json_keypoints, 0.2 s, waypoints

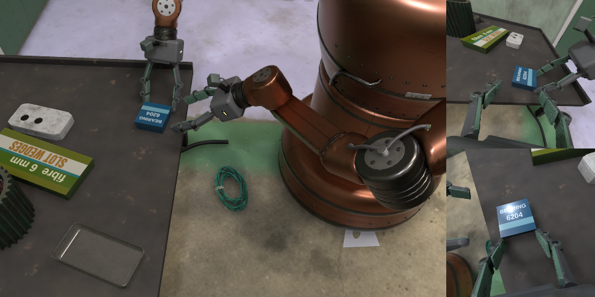R 310 -556 23, 50 12 -86, 24 -97 0, 75. L 356 -445 76, 17 -80 -57, -98 -21 0, 95. Camera 951 -13 861, -54 -29 -79, -47 88 0
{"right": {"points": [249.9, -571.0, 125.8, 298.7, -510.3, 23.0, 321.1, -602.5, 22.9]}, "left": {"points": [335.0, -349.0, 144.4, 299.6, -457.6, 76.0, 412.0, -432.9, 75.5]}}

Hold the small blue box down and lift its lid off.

{"right": {"points": [250.9, -571.3, 125.5, 299.4, -511.4, 22.5, 321.7, -601.6, 22.4]}, "left": {"points": [341.9, -388.2, 143.0, 309.6, -496.3, 74.9, 416.0, -472.5, 73.8]}}
